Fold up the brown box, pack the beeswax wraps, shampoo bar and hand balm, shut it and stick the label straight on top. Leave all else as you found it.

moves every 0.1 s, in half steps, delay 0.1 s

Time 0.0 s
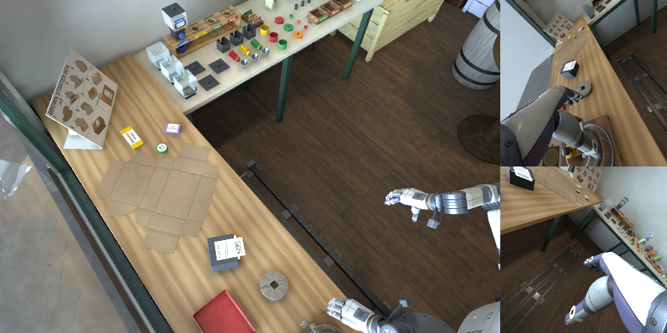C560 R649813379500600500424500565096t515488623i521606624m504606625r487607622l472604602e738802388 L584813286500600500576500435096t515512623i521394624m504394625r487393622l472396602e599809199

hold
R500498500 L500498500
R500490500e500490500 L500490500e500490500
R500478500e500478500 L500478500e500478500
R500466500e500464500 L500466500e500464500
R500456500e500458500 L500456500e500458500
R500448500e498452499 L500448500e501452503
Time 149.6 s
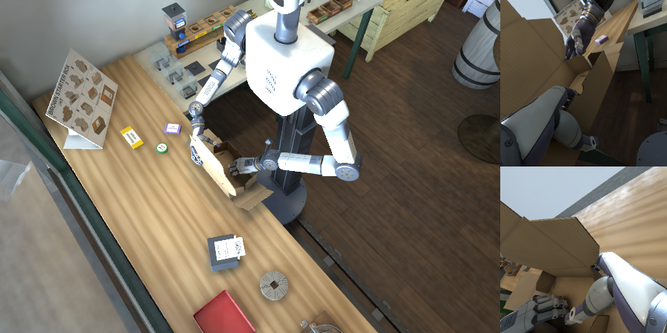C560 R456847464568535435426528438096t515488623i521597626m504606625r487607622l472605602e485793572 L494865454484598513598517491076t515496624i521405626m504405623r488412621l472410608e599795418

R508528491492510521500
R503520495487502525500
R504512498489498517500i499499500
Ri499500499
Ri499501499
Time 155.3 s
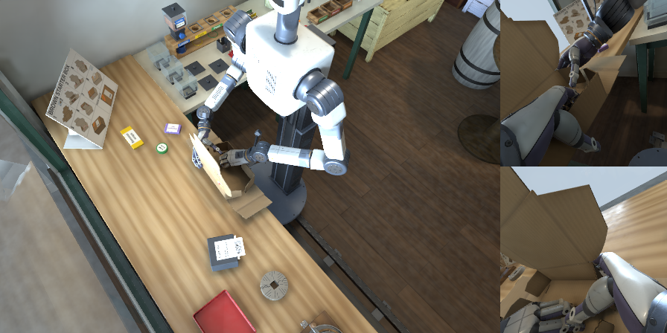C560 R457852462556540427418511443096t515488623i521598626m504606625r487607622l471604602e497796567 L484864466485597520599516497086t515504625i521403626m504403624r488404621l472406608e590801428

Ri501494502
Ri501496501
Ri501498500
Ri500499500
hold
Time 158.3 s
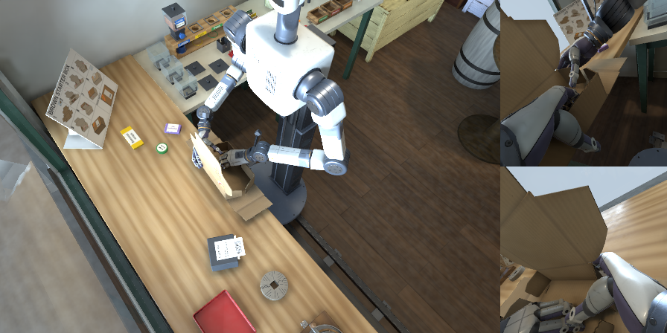C560 R456852462556540427418511444096t515488623i521597626m504606625r487607622l471604602e497796567 L484864466485597520599516496086t515504625i521403626m505403624r488405621l472406608e590801428

R488474516507494478500
R486476519505484482500
R486486519500474488500i500499500
R487494518496468495500
R485502516491468499500i499499500
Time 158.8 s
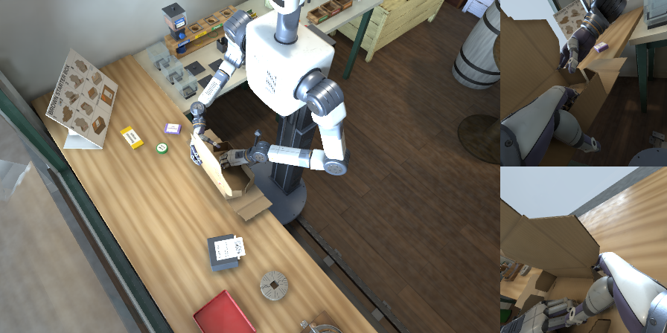C560 R455847465568534435427524436096t515488623i521597627m504606625r487607622l471604602e486794571 L484864466485597520599516496086t515504625i521403626m505403624r488404621l472406608e590801428

R486508515489468502500
R488518511484476507500i499496501
R494528506480488513500
R501532498473500516500
R509528489474512515500
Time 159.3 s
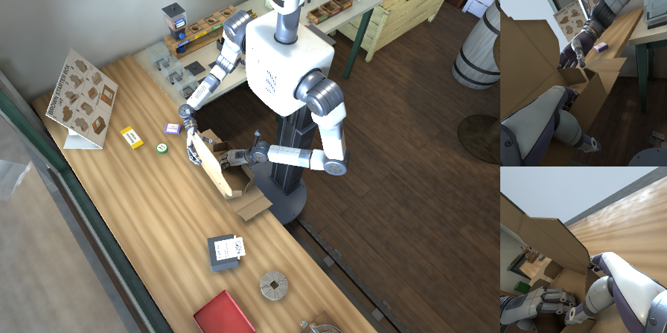C560 R452850469579530447442513420096t516488623i521600626m504606625r487607622l471604602e479797564 L484864466485597520599516496086t515504625i521403626m505403624r488405621l472406608e590801428

R513522487479514511500t494500500 L503512499503504492500t500503499i500497499m499497501r499494500l500494497
R514518492t489498499i500499500 L494502498503512492500i500497500m499496502
R506506494 L486494503501514491500m499496502r499493500
R504504493t498500500 L481488512m500496502r500497500e466506476
R508502491i500496501 L480486520r500500501
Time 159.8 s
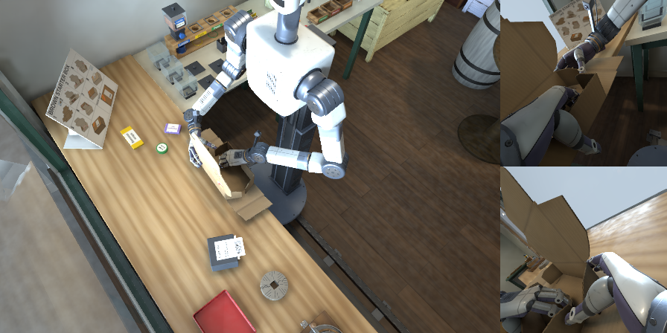C560 R453853466573527438436497423096t515488623i521599626m504606625r487607622l471604602e486800558 L483864466488597521599514491092t515507624i521400626m504400625r487399621l473403606e587801424

R511500490i500496501 L481486526m500500499r500501500
R512500489t501500500 L484492525m500502499
R511500486 L484496525
R512500484t502502501 L486500522
Rt504506502 L489500517t499499501i503492498
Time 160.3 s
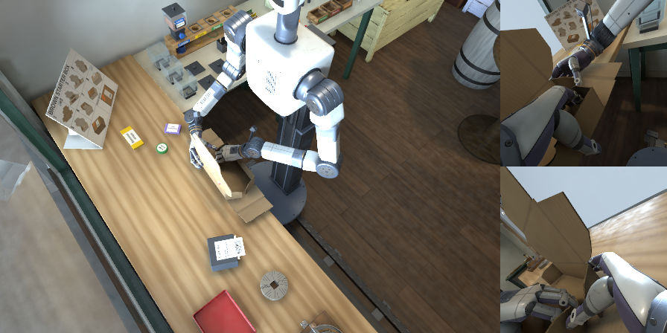C560 R455853465574528438436497423096t512483621i520597626m504606625r487607622l471604602e486801558 L479861471490597521599512490089t515507624i518407627m504400625r487399621l473403606e583803426

Rt506509503i500499500 L494506510i504488497
R509502494t507511504 L498514503i505485496
R504502498t508512504i500499500 L501522498t500497501i506484496
R499502502t509511504i500499500 L505524492t500497501i507484496
R497502505498506499500t509511504 L505522489i508486496
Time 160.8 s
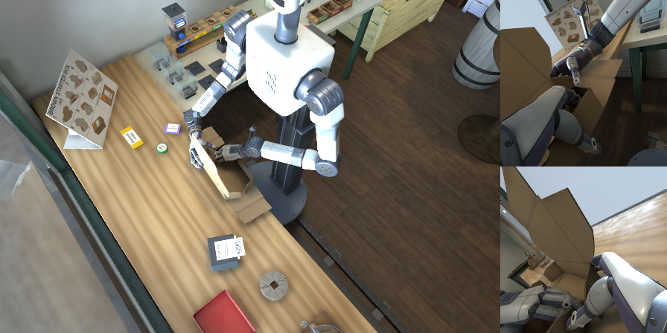C560 R455853465575528440438497422096t511484621i520599626m504606625r487607622l471604602e485800558 L479863472489597521599513491090t515507625i516405626m504400625r487399621l473403606e582803428

R496500507t509511504i500497501 L506516490i508488497
R497500505t508511503i500495501 L505514492i508490498
Rt508510503 L504514493i507492499
Ri500493502 Lt499500499i505494499m498505502r500502501
Ri500491502 L502512497i504495498m497506502
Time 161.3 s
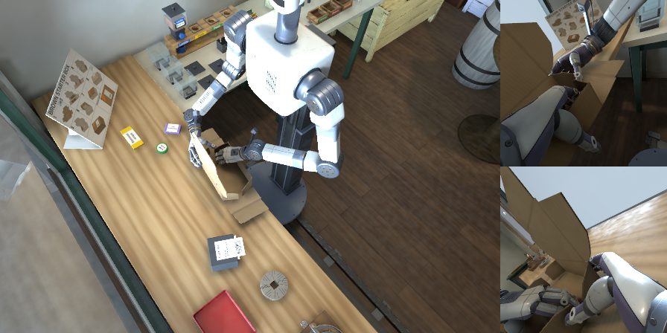C560 R454854467574528438437496423096t516487623i521601625m504606625r487607622l471604602e486800558 L480865470488597521599514490094t515505625i523396625m506396624r487398621l472402606e583803426

Rt506509502 Lt499501499i503495498m497507502r500503501
Rt505508502i500493502 Li502495498m497508502
Rt505508502i500493502 Lt500502500i502497499m496508502
Rt504507501i500493501 Li501497499m496509502r500503500
Rt504506501 Lt500501500i501497499
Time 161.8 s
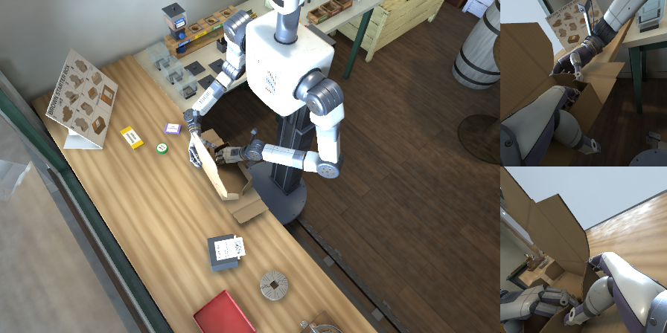C560 R453854467573528438436496423096t516487622i521600626m504606625r487607622l471604602e486800558 L480864470488597521598515490094t515506624i523397625m506397625r488399622l472402606e583803426

Rt503505501i500495501 Li501498499m496510501
Rt504504500i500494501
Rt503503500i500494501 Lm496511501
Lt501499500i502498500r500499500
Rt503504501 Li501498500
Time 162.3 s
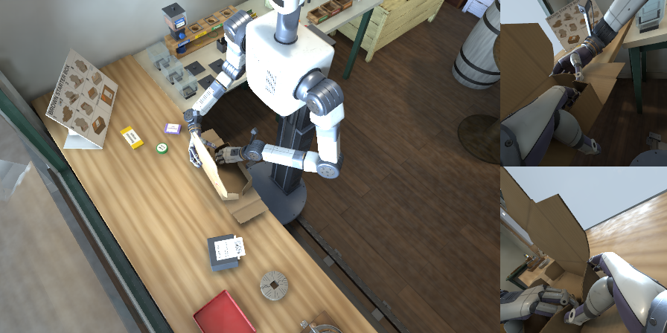C560 R454854467573528438436497423096t518489622i521599626m504606625r487607622l471604602e486800558 L480864470487597522598515490093t515507624i522399625m504399625r488401622l472402606e583803425

Rt502504501i500494501 Lr500498500
Rt501504501i500493501
Ri500493502 Lm498508502
Rt500504502 Li501498499
Ri500493502
Rt500505501 Lt499500500m499508502
Rt500504500 Lm499507502
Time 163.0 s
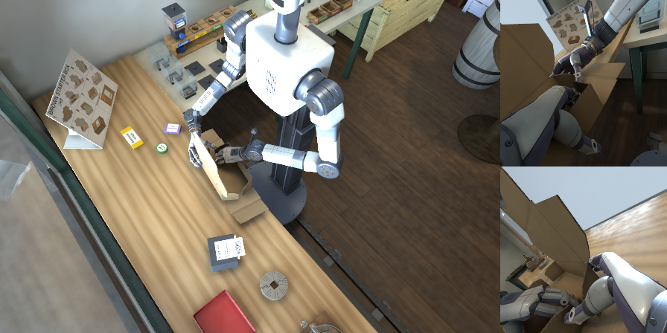C560 R453854466573527438436497423096t517488623i521598626m504606625r487607622l471604602e486800558 L479864470487597521598515490091t516506624i521400625m503401625r488399622l472402605e583803426

Ri500494501 Li501498500
Rt500504501i500495501
Rt499503501 Lm500507502
hold
Ri500496501 Lm500506502
hold
Lt500499501
Ri500497500
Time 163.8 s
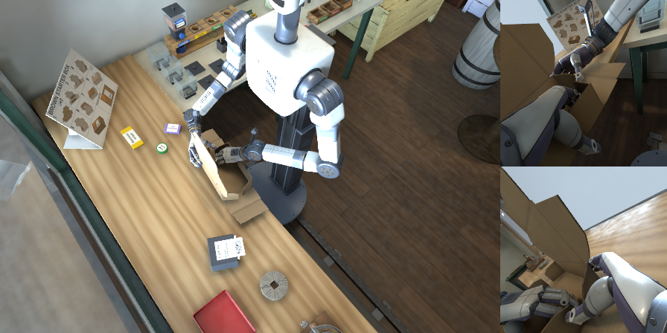C560 R453853466573527438436497423096t516490623i520599626m504606625r487607622l471604602e486800558 L479864470487597521598515490091t515507624i521400626m504401626r488399622l472402605e584803426

hold
Ri501498500 Lm500506501
hold
Ri501497501 Lm500505501
Ri501496501
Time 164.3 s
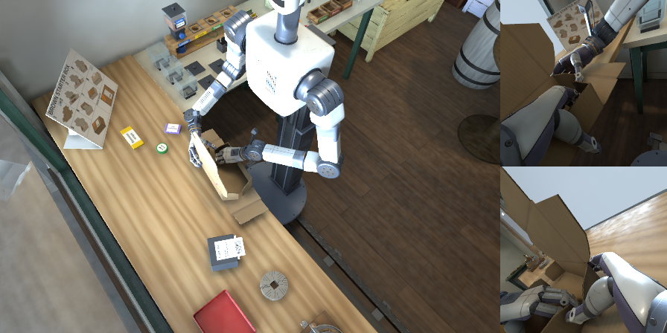C560 R454854466573527438436497423096t515491623i521599626m504606625r487607622l471604602e486800558 L480864470487597521598516490091t515506625i521400626m504400625r488399622l472401605e584803426

Ri500495501
hold
Ri500495501 Lt500500499
Rt500502500
Ri500494501
Li501497499
R500500500 Lt500501500
Ri501493502
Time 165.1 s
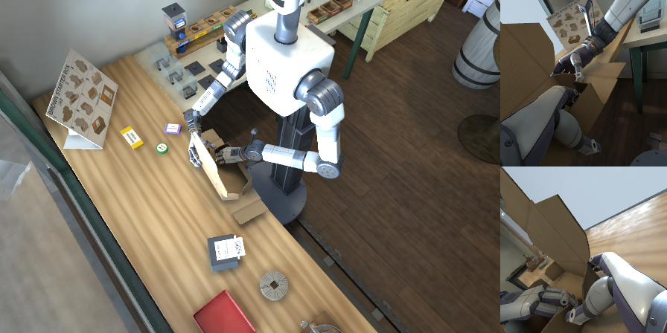C560 R454854466573527438436497423096t515491623i520598626m504606625r487607622l471604602e486800558 L479864470487597521598515490091t515506624i521400625m504400625r488399622l472401605e584803426

hold
hold
Lm499504502
Ri500494501
Ri500495501
Li500498500
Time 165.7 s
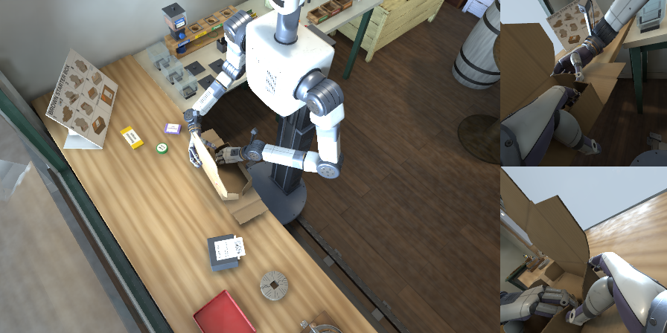C560 R453853466573528437436497423096t515491623i521598626m504606625r487607622l471604602e486800558 L480864470487597521598515490092t515507624i521399625m504400625r488399622l472401605e584803426

Lt500499501
Ri501496501 Li500499500
hold
hold
Ri500496501
R500498504505502496500i500497500 Li501499499m500504501
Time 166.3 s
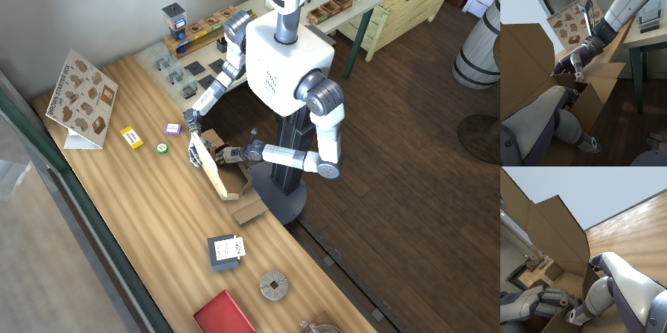C560 R453853466573528438436497423096t515491623i521599626m504606625r487607622l471604602e486800558 L480864470487597521598516490092t515507625i521399625m504400625r488399622l472401605e584803426

R500490514517508492500
R500480519526514485500i501498500e504470561 Li501500499
R500470514529516480500t501500501i500495502 Li500501500
R503472502526518481500t500497500i500492502
R507486488523522491500t500497500i500493501 Li499501501
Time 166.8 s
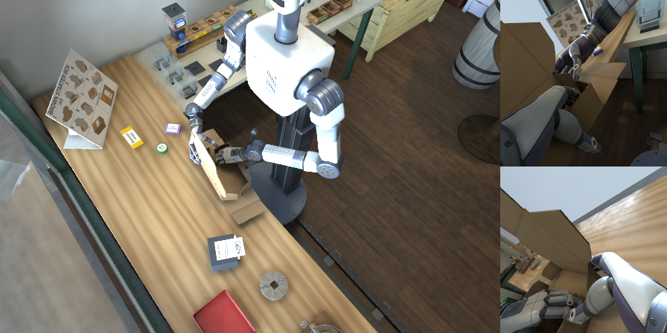C560 R454849469571531436430517431096t515492623i521602625m504606625r487607622l471604602e486796568 L480864470487597522598515490092t515506625i522399625m504400625r488399622l472401605e583803426

R511506483513520501500t500496499 Lt499500499
R509526489502512511500t500498500i501496501 Lm499504502
R506534494495506511500i500496501
R501524498
Ri499495501
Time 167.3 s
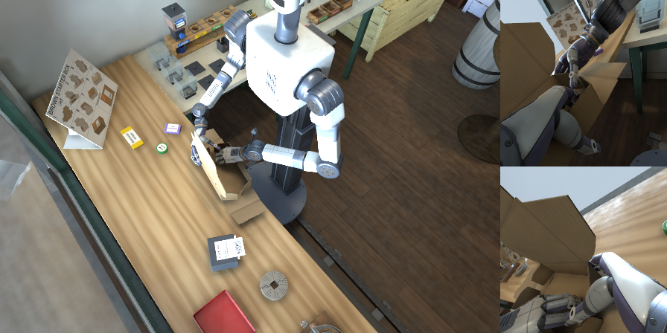C560 R455853466562536430422518440096t515488623i522599626m504606625r487607622l471604602e491795570 L480864470487597522598515490091t514506624i521400625m504400625r488399622l472401605e583803426

Lm499504501
Ri498495501 Lt501500500
Lm499503501
Ri498495501
R500502500500498500500i498494501
R499502497500494500500 L504516500500496493500
R500502496500488500500 L504516505500490493500t500500501
R500502493501482498500 L505516508502482494500
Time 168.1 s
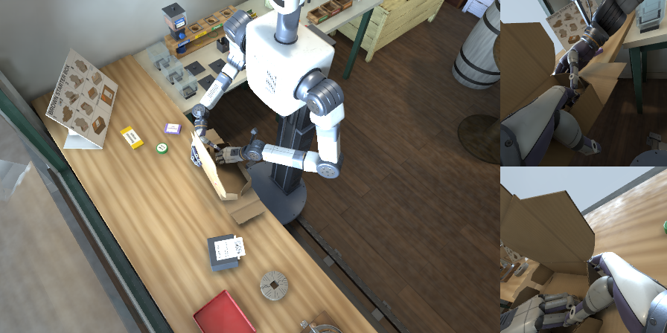C560 R455853466562537431422517439096t515488623i521598626m504606625r487607622l471604602e491795569 L479864470487597521598515491091t515506624i521400625m504400625r488399622l472401605e584803426

R501502491501478498500 L505514510503478492500
R502500489501478498500 L504514509501480491500
R504500490500480500500 L504514509500482493500
L504516505500488493500m500503502
R504500498500494500500i501494501
